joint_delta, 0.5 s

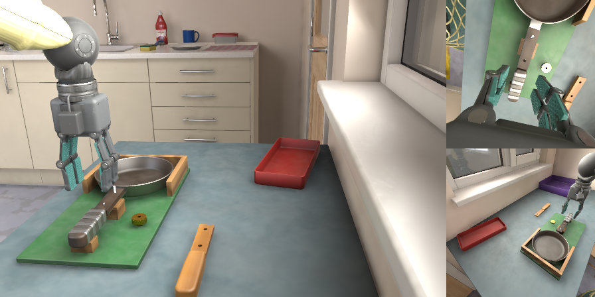R joints 162 42 20 124 -52 -62 147, 573 -293 122, 1 0 -100, 96 -27 1, 54. Torso joints 403. Camera 717 -999 409, 13 93 -33, 99 -14 -3

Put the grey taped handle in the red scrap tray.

R475512471517454539506500
